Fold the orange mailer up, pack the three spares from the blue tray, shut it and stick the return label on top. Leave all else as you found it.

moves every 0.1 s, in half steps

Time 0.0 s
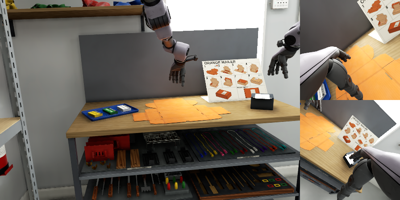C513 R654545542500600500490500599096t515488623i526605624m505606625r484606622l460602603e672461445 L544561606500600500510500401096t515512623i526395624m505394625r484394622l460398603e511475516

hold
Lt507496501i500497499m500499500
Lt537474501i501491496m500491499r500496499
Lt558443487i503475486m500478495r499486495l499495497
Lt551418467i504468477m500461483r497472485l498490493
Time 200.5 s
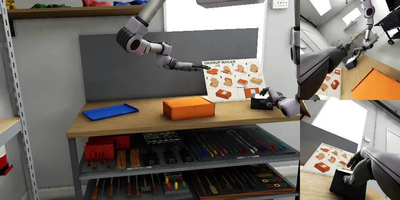C513 R656584586475545586522416550026t515526625i522568626m505567625r489540566l473538560e653516492 L561556588546588495412547509029t556396574i530357597m505347601r480355597l456378585e478496531

R503500506
hold
hold
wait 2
Rt500504500i500496500m500497500
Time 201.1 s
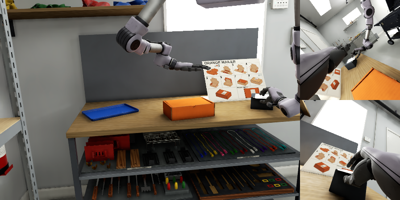C513 R657584586475545586522416550026t515526625i522568626m505567625r489540566l473538560e653516493 L561556588546588495412547509029t556396574i530357597m505347601r480355597l456378585e478497531

Rt500507500i499494500m500495500
Ri499494500
Rt500506500i499494500m500495500
Rt500505500i499494500m500495500
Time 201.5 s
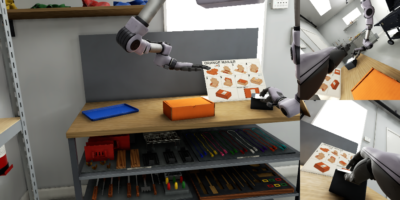C513 R657584586475545586522416550012t515534625i522560626m505561625r489540566l473538560e653516493 L561556588546588495412547509029t556396574i530357597m505347601r480355597l456378585e478497531

Rt500505500i499493500m500495500
Rt500505500i499493500m500495500
Rt500506499i499493499m500495500
Rt500506499m500500499
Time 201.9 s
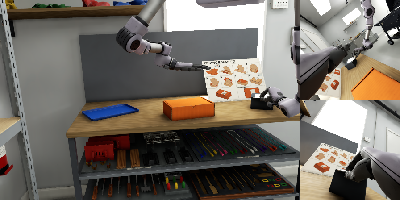C513 R657584586476545586522416550003t515538625i521553626m505558626r489540566l473538560e653516493 L561556588546588495412547509029t556396574i530357597m505347601r480355597l456378585e478496531

Rt500507497i500496498m500496498r500500499l500500499
Rt501514495i499492497m500492496r500500497l500500497
Rt502520491i499488495m500488495
Rt502520492r500500497
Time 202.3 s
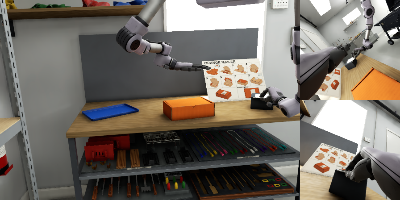C513 R657583586476544586522416549000t516541624i521552625m505558625r489540564l473538557e653516493 L561556588546588495412547509029t556396574i530357597m505347601r480355597l456378585e478496531

Rr500500497l500500498
Rt502518493i499488495m500489495r500500497l500500498
Rr500500497l500500498
Rt502517493r500500497l500500498
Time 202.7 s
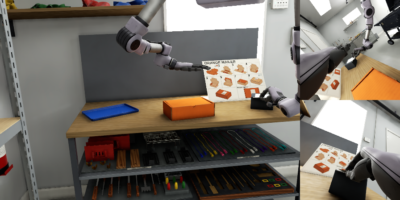C513 R657583586476544586522416549000t515542624i521552625m505557625r489540560l473538555e653516493 L561556588546588495412547509029t556396574i530357597m505347601r480355597l456378585e478497531

Rl500501498
Rr500501497l500501498
R498502496
R495498487l500501498
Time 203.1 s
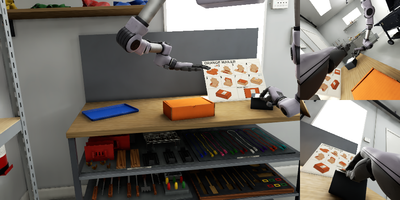C513 R656583586476544586522416549000t515542624i521552625m505557625r488541557l473539553e653516492 L561556588547588495412547509029t556396574i530357597m505347601r480355597l456378585e478497531

R491494478r500501499
R486486465
R485478458i499487494m500493496r500502499l500501499
R485464464
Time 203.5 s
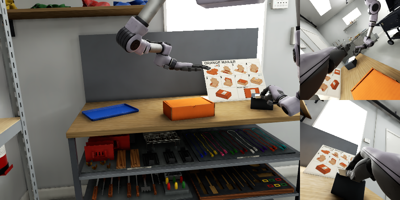C513 R654579579476545586522416550000t515543623i521552625m505554624r488543556l472540551e649517480 L561556588546588495412547509029t556396574i530357597m505347601r480355597l456378585e478497531

R485448469t502511495i499489495m500496498
R485426469t503511496
R488408472i499490496m500497499
R489398473t503511496i499491496
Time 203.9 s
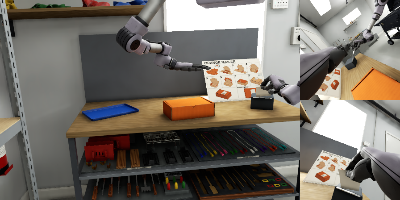C513 R651563573476546586522417551000t515542623i521552625m505554624r488543556l472540551e644514461 L561556588547588495412547509029t556396574i530357597m505347601r480355597l456378585e478496531

R475412482503496500500t503513495i499490496m500496498
R443452502503486500500t503515494i499488495m500495497
R417490521501480501500i499489495
R407504528501478501500i499488495
